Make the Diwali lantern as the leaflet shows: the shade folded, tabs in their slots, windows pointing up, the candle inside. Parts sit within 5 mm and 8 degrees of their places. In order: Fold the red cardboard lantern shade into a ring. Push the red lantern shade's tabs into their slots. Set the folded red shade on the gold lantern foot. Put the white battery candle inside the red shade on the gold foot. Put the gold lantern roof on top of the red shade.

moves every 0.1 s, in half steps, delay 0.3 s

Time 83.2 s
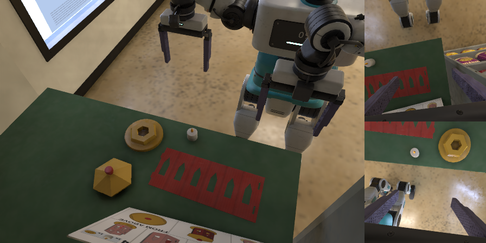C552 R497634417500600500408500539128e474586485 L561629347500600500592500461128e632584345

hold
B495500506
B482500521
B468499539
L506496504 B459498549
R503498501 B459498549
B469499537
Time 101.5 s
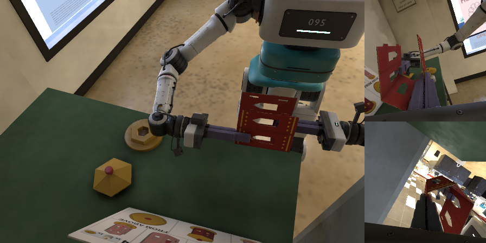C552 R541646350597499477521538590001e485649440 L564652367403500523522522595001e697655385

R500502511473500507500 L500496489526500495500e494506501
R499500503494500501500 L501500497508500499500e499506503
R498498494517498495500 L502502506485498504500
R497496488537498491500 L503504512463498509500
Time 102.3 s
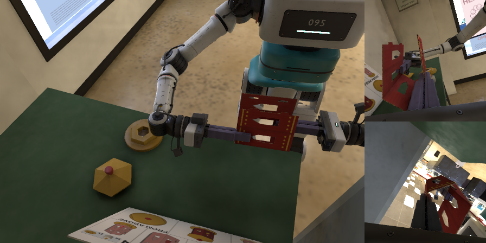C552 R541646350597500478521536591001e485649440 L563652367402500522522524595001e696657386

R494484481577500482500 L505498522423500518500
R494484485575500483500 L505496522425502517500e503514516
R496486491560500487500 L505496517440502513500
R498490494542500491500 L505496511460500508500
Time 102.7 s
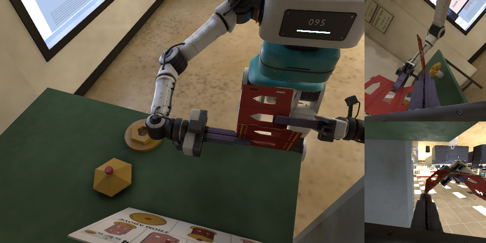C552 R540643346598500478521477595001e485644435 L565653372402500522515575564001e696663392

R499496498522500495500 L502498506480500504500
R497498499506500499500
L500500500500500500500
hold
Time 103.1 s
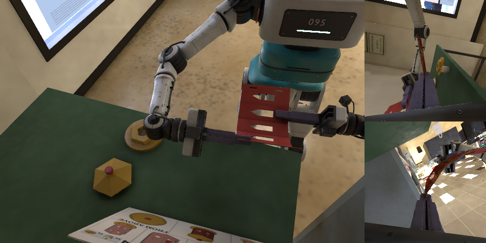C552 R540641344597499478517440578001e485641433 L565653376403501522507595529001e697666395

L502500499500500500515
R500500500 L502500499500500500511
hold
hold
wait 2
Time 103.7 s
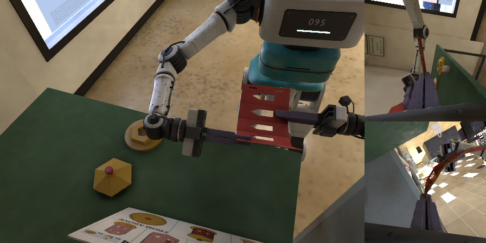C552 R540641343597500477518439577001e484640433 L565652376403500523507596528001e697666395

L500500504
L505492526
L510484548
L514482559
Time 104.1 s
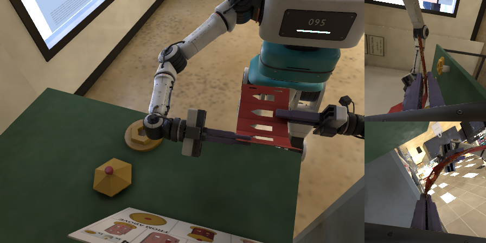C552 R540641343597500478518439577001e484640433 L566652376403500522507596528012e697666395

L513482555
L508490534
L503496512
hold
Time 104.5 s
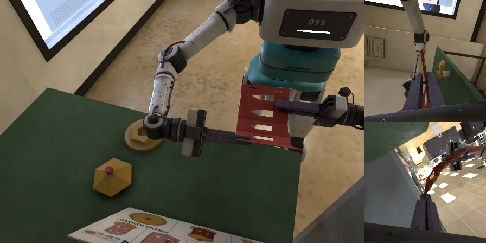C552 R540641344597500478518439577001e485640433 L568650384402500522507596528012e702665397

L500500500500500500488
hold
hold
hold
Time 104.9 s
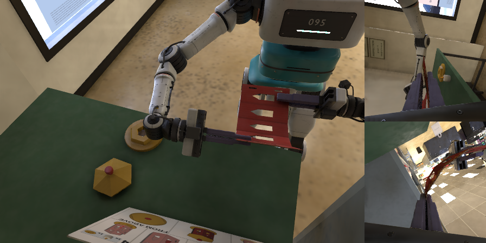C552 R540641343597500478518439577001e485640433 L569648389402501522507596528012e704664398

R500500500500500500515
R500500500500500500511
hold
hold
R499496498
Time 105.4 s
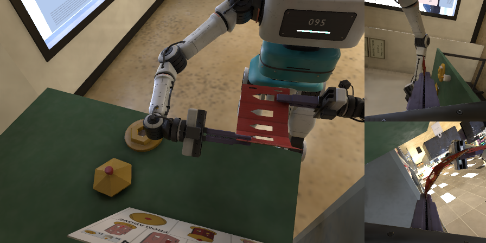C552 R540641344597500478518439577001e485640433 L569648389402500522507596529001e704664398

R496480485
R494460470
R494452466
R493454468
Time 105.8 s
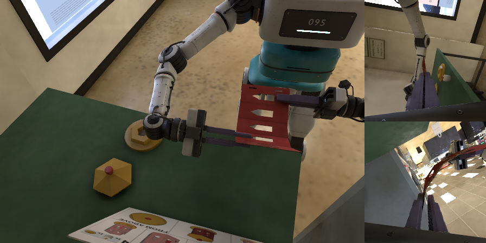C552 R540640343597500478518439577012e485640433 L569648389402501522507596529001e704664398

R496472480
hold
R499500498
R500500500500500500488
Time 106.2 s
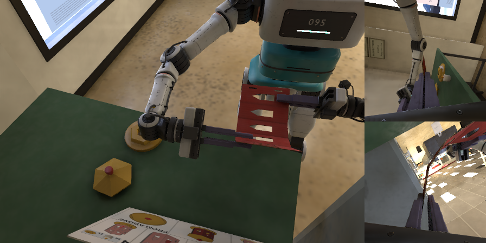C552 R538631337598500478517439577012e488635425 L569648389402501522507596529001e704664398

R500500500
hold
hold
hold
hold
